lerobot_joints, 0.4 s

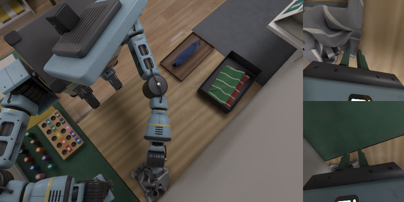R joints 130 49 -119 99 -84 71 -35, 525 -302 108, 4 -1 -100, -99 16 -4, 26. L joints 98 -14 -83 35 76 -79 -64, 583 -84 14, -1 -10 -99, -93 37 -3, 21. Torso joints 425. Base. Camera 583 -85 1004, -24 23 -94, 69 72 0
{"right_j1.pos": 129.9, "right_j2.pos": 49.4, "right_j3.pos": -118.7, "right_j4.pos": 98.5, "right_j5.pos": -84.4, "right_j6.pos": 71.1, "right_j7.pos": -34.9, "right_grip.pos": 23, "left_j1.pos": 97.6, "left_j2.pos": -13.6, "left_j3.pos": -83.0, "left_j4.pos": 34.6, "left_j5.pos": 75.8, "left_j6.pos": -78.7, "left_j7.pos": -64.2, "left_grip.pos": 19, "t1.pos": 425.4, "forward.pos": 0.0, "left.pos": 0.0, "turn_left.pos": 0.0}

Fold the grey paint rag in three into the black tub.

{"right_j1.pos": 129.9, "right_j2.pos": 49.4, "right_j3.pos": -118.7, "right_j4.pos": 98.5, "right_j5.pos": -84.4, "right_j6.pos": 71.1, "right_j7.pos": -34.9, "right_grip.pos": 23, "left_j1.pos": 97.5, "left_j2.pos": -13.9, "left_j3.pos": -82.8, "left_j4.pos": 33.7, "left_j5.pos": 76.1, "left_j6.pos": -78.8, "left_j7.pos": -64.9, "left_grip.pos": 14, "t1.pos": 425.2, "forward.pos": -0.1, "left.pos": 0.0, "turn_left.pos": 0.0}
